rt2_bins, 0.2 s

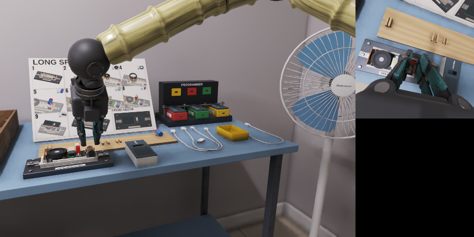R 810 172 79, 48 -13 -87, -25 -97 0, 21. Camera 116 419 302, 76 -60 -24, -62 -79 2

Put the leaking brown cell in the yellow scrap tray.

0 129 128 118 128 128 128 206
